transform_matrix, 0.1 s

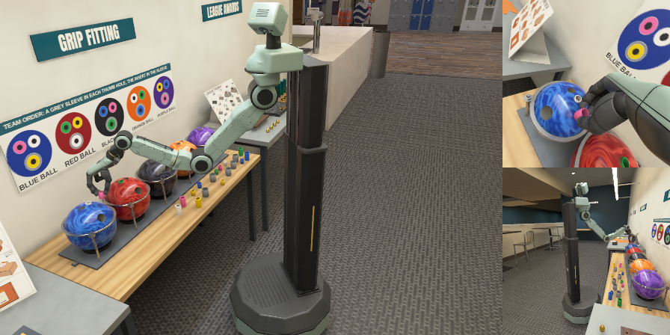R 813 -88 265, 6 8 -99, 97 -24 4, 15, tips 20 39 149, 31 74 149, 8 73 150, -13 52 68. Base. Camera 552 1426 1100, -24 -85 -48, -96 29 -4
matrix: 0.236 0.970 0.064 0.813 0.967 -0.241 0.078 -0.088 0.091 0.044 -0.995 0.265; gripper: 0.015; thumb: 0.020 0.039 0.149; index: 0.031 0.074 0.149; middle: 0.008 0.073 0.150; ring: -0.013 0.052 0.068
base: 0.000 0.000 0.000

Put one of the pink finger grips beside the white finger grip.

matrix: 0.226 0.971 0.081 0.857 0.969 -0.233 0.081 -0.072 0.097 0.060 -0.993 0.271; gripper: 0.001; thumb: 0.021 0.052 0.145; index: 0.030 0.069 0.148; middle: 0.008 0.065 0.147
